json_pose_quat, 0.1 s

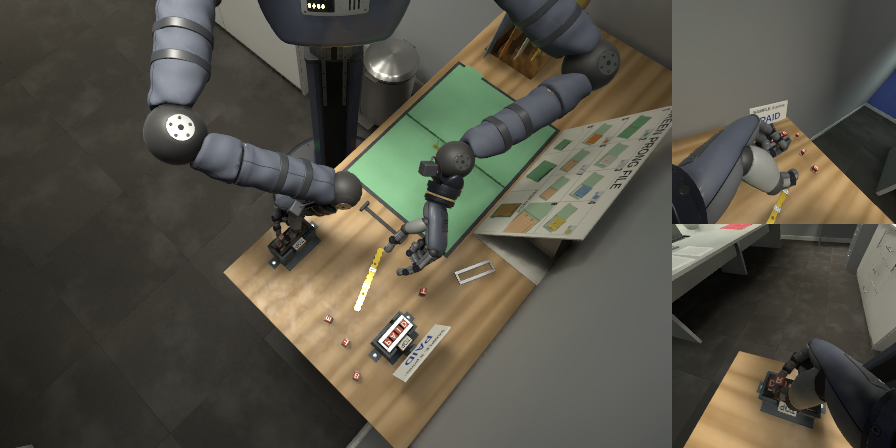R 443 -132 97, 49 -30 -82, -72 -67 -19, 2, tips 16 35 124, 16 59 125, 7 45 63, -10 43 56, -22 42 50. L 532 109 186, 30 -73 -62, -92 -39 0, 22, tips 15 -21 124, 15 -73 126, 6 -43 74, -10 -40 66, -21 -39 60. Base. Camera 755 -15 981, -36 1 -93, 3 100 -1
{"right": {"position": [0.443, -0.132, 0.097], "rotation": [0.031, 0.863, -0.407, 0.297], "gripper": 0.002, "thumb": [0.016, 0.035, 0.124], "index": [0.016, 0.059, 0.125], "middle": [0.007, 0.045, 0.063], "ring": [-0.010, 0.043, 0.056], "little": [-0.022, 0.042, 0.050]}, "left": {"position": [0.532, 0.109, 0.186], "rotation": [0.242, 0.749, -0.499, 0.364], "gripper": 0.022, "thumb": [0.015, -0.021, 0.124], "index": [0.015, -0.073, 0.126], "middle": [0.006, -0.043, 0.074], "ring": [-0.010, -0.040, 0.066], "little": [-0.021, -0.039, 0.060]}, "base": [0.000, 0.000, 0.000]}

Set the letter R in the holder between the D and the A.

{"right": {"position": [0.442, -0.131, 0.093], "gripper": 0.000, "thumb": [0.018, 0.048, 0.120], "index": [0.018, 0.047, 0.121], "middle": [0.007, 0.045, 0.062], "ring": [-0.010, 0.042, 0.056]}, "left": {"position": [0.531, 0.109, 0.186], "thumb": [0.015, -0.022, 0.124], "ring": [-0.010, -0.040, 0.065]}}
